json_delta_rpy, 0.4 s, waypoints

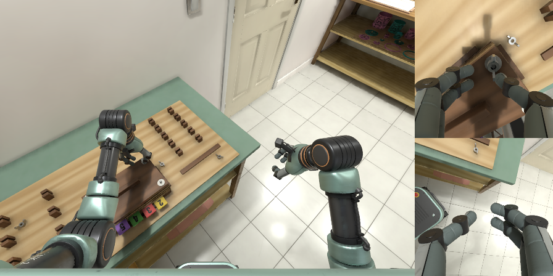R 439 -228 1065, 39 16 -91, 81 -53 26, 19, tips 0 -19 146, 12 18 147, -12 17 147. L 513 265 950, 0 0 -100, -2 -100 0, 29, tips 0 24 146, 12 -22 147, -12 -22 147. Base. Head 0 54. Camera 127 -2 1641, 58 0 -81, 0 -100 0

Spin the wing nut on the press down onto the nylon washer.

{"right": {"position": {"x": 0.1, "y": 1.3, "z": 0.3}, "rotation": {"roll": -0.1, "pitch": 0.0, "yaw": 0.0}, "thumb": {"thumb_x": 0.0, "thumb_y": 0.0, "thumb_z": 0.3}, "index": {"index_x": 0.0, "index_y": 0.1, "index_z": 0.1}, "middle": {"middle_x": 0.0, "middle_y": 0.1, "middle_z": 0.4}}, "left": {"position": {"x": 18.9, "y": 30.4, "z": -1.5}, "rotation": {"roll": -0.1, "pitch": 0.4, "yaw": 10.1}, "thumb": {"thumb_x": 0.0, "thumb_y": 0.0, "thumb_z": -0.5}, "index": {"index_x": 0.0, "index_y": -0.1, "index_z": -0.1}, "middle": {"middle_x": 0.0, "middle_y": -0.2, "middle_z": 0.5}}, "base": {"forward": -0.3, "left": -0.1, "turn_left": 0.0}}
